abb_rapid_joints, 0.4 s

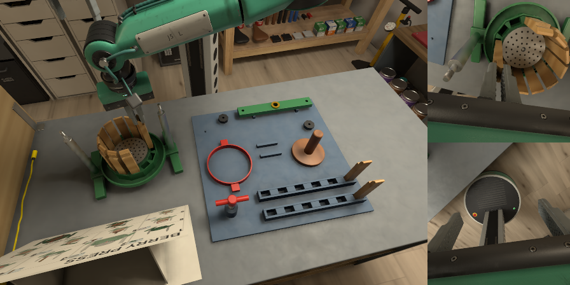R joints 93 42 -80 132 -80 97 -89, 402 -136 330, 0 0 -100, 0 -100 0, 110. L joints 98 29 -108 96 96 -75 -77, 598 111 206, -1 0 -100, 62 -79 -1, 8. Torso joints 757. Base. Camera 922 426 684, -53 -18 -83, -30 95 -2
T_ROB_R: MoveAbsJ [93.4,41.8,-80.1,131.5,-80.1,97.5,-89.4], vmax, fine, tool0;
T_ROB_R: g_MoveTo 110.0;
T_ROB_L: MoveAbsJ [97.8,29.0,-108.2,96.1,95.8,-75.3,-76.7], vmax, fine, tool0;
T_ROB_L: g_MoveTo 7.8;
Set_torso [757.3];
Set_base [0.0,0.0,0.0];

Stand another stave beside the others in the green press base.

T_ROB_L: MoveAbsJ [94.7,28.6,-109.1,95.2,93.0,-73.0,-76.4], vmax, fine, tool0;
T_ROB_L: g_MoveTo 0.0;
Set_base [0.1,-0.1,0.0];
